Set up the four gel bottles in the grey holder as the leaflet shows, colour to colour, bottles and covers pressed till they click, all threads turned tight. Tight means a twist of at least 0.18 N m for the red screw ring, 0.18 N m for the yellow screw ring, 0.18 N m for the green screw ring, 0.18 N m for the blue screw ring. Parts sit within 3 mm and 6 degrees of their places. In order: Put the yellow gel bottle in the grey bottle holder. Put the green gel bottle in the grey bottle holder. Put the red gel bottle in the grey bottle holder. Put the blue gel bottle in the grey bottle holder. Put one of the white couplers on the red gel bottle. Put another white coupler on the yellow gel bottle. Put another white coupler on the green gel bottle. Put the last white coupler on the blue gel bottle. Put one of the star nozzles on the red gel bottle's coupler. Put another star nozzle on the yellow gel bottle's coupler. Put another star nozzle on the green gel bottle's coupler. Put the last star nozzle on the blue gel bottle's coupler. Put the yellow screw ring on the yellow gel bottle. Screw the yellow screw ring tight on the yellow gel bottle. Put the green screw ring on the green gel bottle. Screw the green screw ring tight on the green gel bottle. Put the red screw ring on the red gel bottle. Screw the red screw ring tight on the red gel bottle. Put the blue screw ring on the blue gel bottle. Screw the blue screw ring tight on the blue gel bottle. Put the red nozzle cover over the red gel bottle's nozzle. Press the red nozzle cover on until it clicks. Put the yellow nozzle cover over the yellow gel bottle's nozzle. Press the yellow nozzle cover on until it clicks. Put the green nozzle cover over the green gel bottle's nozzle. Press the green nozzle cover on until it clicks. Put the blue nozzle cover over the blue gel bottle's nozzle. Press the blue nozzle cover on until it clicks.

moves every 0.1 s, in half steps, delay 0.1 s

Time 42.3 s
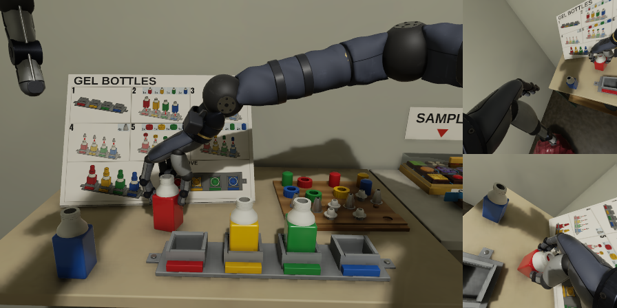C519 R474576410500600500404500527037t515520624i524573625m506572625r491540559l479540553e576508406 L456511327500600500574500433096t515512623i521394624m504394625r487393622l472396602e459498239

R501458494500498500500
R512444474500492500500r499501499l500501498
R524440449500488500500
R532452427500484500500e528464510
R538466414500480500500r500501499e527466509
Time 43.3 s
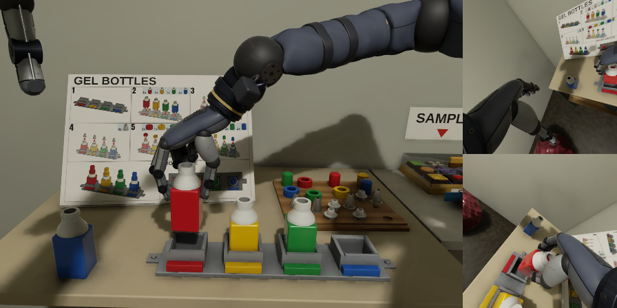C519 R486562383500600500400500504038t515520624i524573625m506572625r490542556l478542551e584497409 L456511327500600500574500433096t515512623i521394624m504394625r487393622l472396602e459498239

hold
R500500500
hold
hold
hold
hold
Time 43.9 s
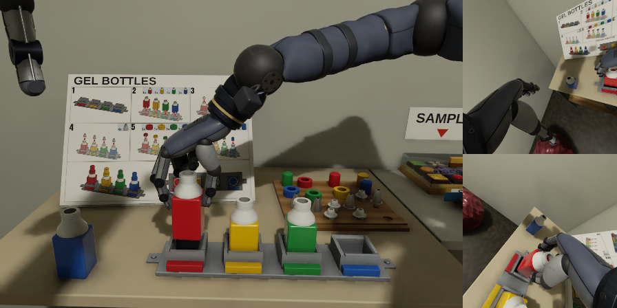C519 R486564382500600500400500504038t515519624i524573625m506572625r490542556l478542551e584498409 L456511327500600500574500433096t515512623i521394624m504394625r487393622l472396602e459498239

R498510501497500499500
R497520502
R497528502497500499500
R499532498
R501530497
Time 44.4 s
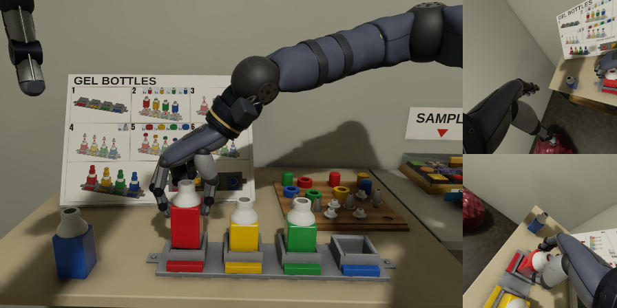C519 R486569383500600498400500504038t514519624i524573625m506572625r490542556l478542551e583502409 L456511327500600500574500433096t515512623i521394624m504394625r487393622l472396602e459498239

R502528499
R501522502
R501518502
R500518500
R501520502
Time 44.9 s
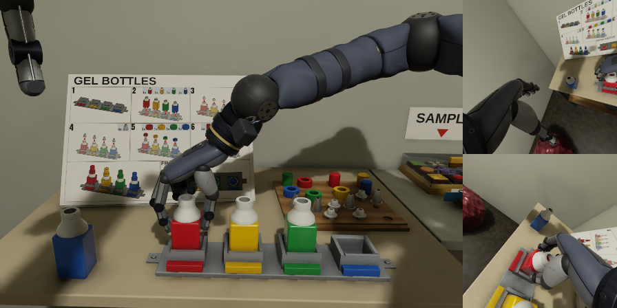C519 R486574383500600498400500504039t514519624i524573625m506572625r490542556l478542551e583504410 L456511327500600500574500433096t515512623i521394624m504394625r487393622l472396602e459498239

R501528502e493504497
R501534502e493506497
R501538502e494518499
R504542502e498524501
R504544502e494520499
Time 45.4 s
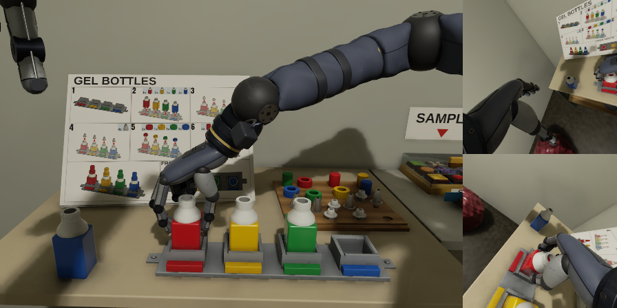C519 R485575382499600499400499504038t514518624i524571625m506571624r490542556l478542551e582505409 L457510327500600500574501433096t515512623i521394624m504394625r487393622l472396602e459498239

hold
hold
hold
R504530502
R504522502
R504514502
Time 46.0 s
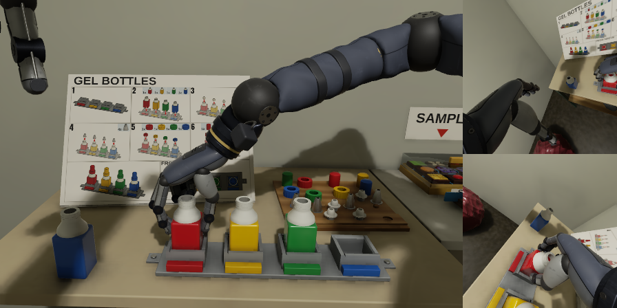C519 R485575382499600499400499504038t514517624i524571624m506571623r490542556l478542551e582504409 L457511327500600500574500433096t515512623i521394624m504394625r487393622l472396602e459499239

R504506502
R504498502
R504494502
R503492501
hold
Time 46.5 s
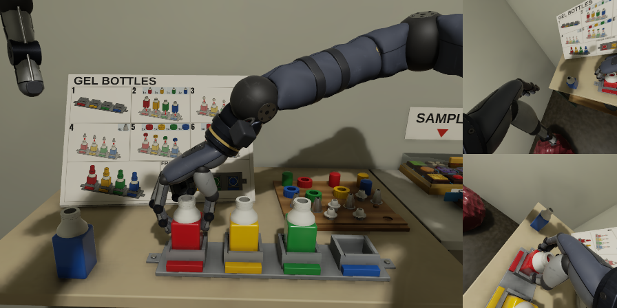C519 R485574382500600498400500504039t514518624i524572625m506571624r490542556l478542551e583504409 L456511327500600500574500433096t515512623i521394624m504394625r487393622l472396602e459499239

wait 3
Rt502521496i499490498m500490497
Rt500499500i500499500m500499500
Rt500499500i500501500m500501500
Rt500498500i500502500m500502500
Rt500497500i500503500m500503500
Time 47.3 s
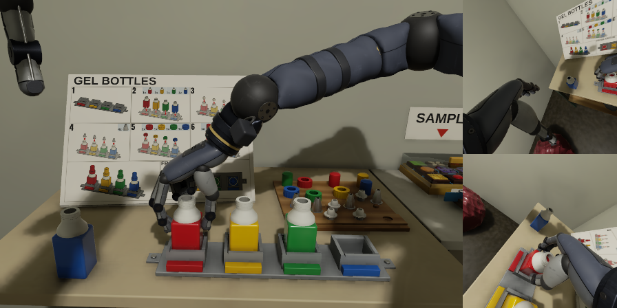C519 R486574383500600498400500504044t514516624i524575625m506574625r490542556l478542551e583504409 L456511327500600500574500433096t515512623i521394624m504394625r487393622l472396602e459498239

R501498502t500492500i500507500m500507500r500499502l500499501
Rt501491500i500512500m500512500r500497503l501497503
Rt501494500i500508500m500508500r500499506l501498505
Rt501498500r500499504
Rt500501500r500500503l500500502
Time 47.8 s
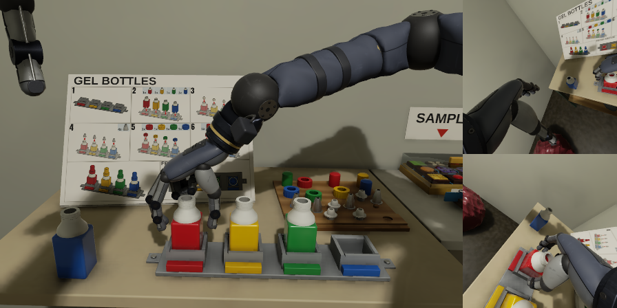C519 R486574383500600498400500504063t515507624i524586625m506585625r490540561l479539555e583504409 L456511327500600500574500433096t515512623i521394624m504394625r487393622l472396602e459498240

Rt500501500r500500502l500500502
Rr500500502
Rr500500502l500500502
Rr500500502l500500502
Rr500500502
R500488500l501500502
R500466500
R489444498
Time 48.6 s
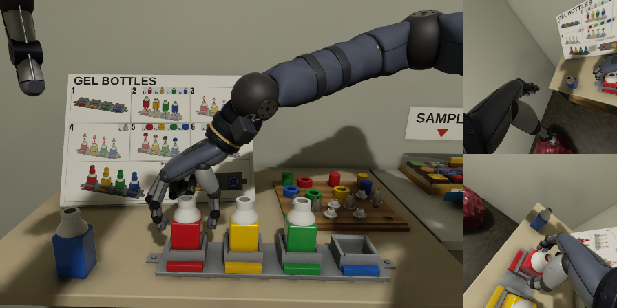C519 R486572383500600498400500504062t515508624i524585625m506585625r490540566l479539559e583502409 L456511327500600500574500433096t515512623i521394624m504394625r487393622l472396602e459498239

R472432494500498500500e482464487
R448436489500496500500
R422458486502494499500
R403478482502494499500
R395488481501494502500
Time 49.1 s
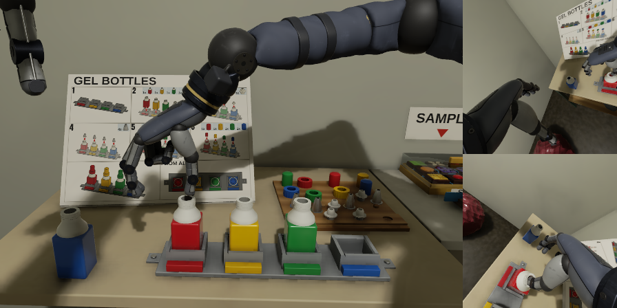C519 R472557380501600499400501500062t515508624i524585625m506585625r490540566l479539560e570498401 L456511327500600500574500433096t515512623i521394624m504394625r487393622l472396602e459498239

R395488481501494502500
R397488483501494502500
R414502484502494503500
R442524487
R469528496
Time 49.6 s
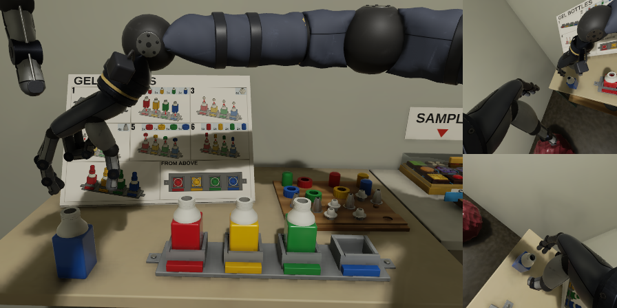C519 R446556375500600499400500495062t515508624i524585625m506585625r490540566l479539560e549506382 L456511327500600500574500433096t515512623i521394624m504394625r487393622l472396602e459498239

R489516502
hold
R500500500500500500500
hold
hold
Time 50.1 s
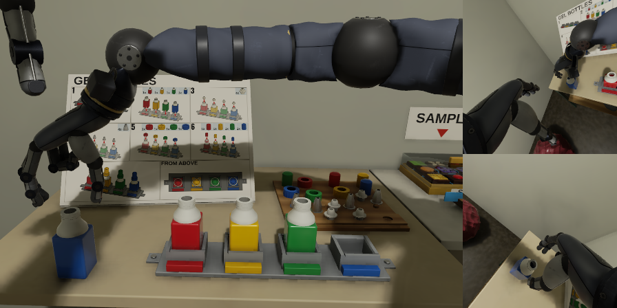C519 R443559375500600500400500495062t515508624i524585625m506585625r490540566l479539560e547508379 L456511327500600500574500433096t515512623i521394624m504394625r487393622l472396602e459498239

hold
hold
R500518500500502500500
R500538500500506500500
R500550500
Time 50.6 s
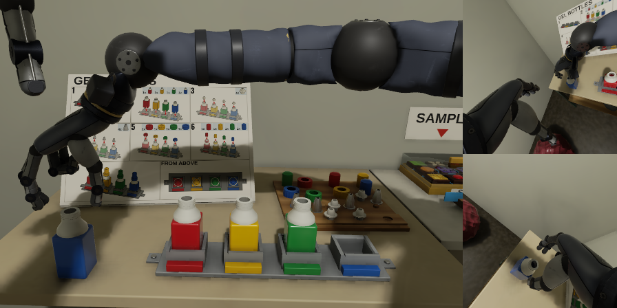C519 R443563375500600500400500497062t515508624i524585625m506585625r490540566l479539560e547510379 L456511327500600500574500433096t515512623i521394624m504394625r487393622l472396602e459498239

R500552500
R500548500
R500540500
R500528500
R500520500
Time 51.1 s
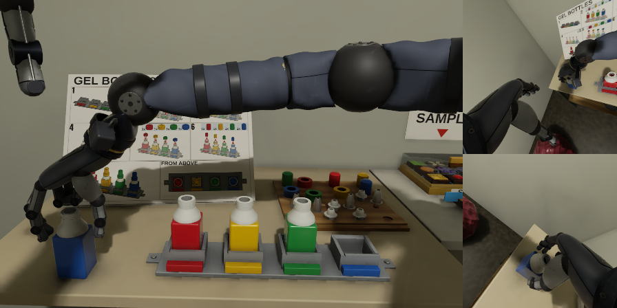C519 R443575375500600500400500497062t515508624i524585625m506585625r490540566l479539560e546517378 L456511327500600500574500433096t515512623i521394624m504394625r487393622l472396602e459498239

R500510500
hold
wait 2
Rt500505500i500495500m500495500
hold
Rt500505500i500495500m500495500
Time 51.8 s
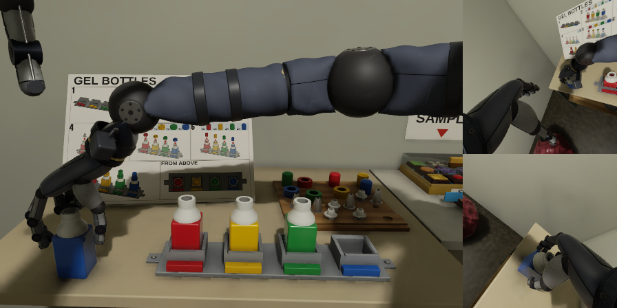C519 R443576375500600500400500497057t515510624i524583625m506583625r490540566l479539560e546518378 L456511327500600500574500433096t515512623i521394624m504394625r487393622l472396602e459498239

Rt500504500i500495500m500495500
Rt500504500i500495500m500495500
Rt500504500i500495500m500495500
Rt500504500i500495500m500496500
Rt500499500i500495500m500496500
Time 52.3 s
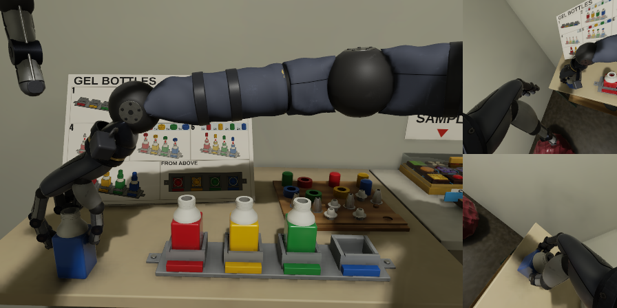C519 R443576375500600500400500497044t515516625i524575625m506575625r490540566l479539560e546518378 L456511327500600500574500433096t515512623i521394624m504394625r487393622l472396602e459498239

Ri499500500m500496500
Rt500502500i500499500m501500500
Rt501518498i499494499m500496499r500500499l500500498
Rt503532492i499485497m500489496r500500497
Rt504539487i498480495m499483494l501500497
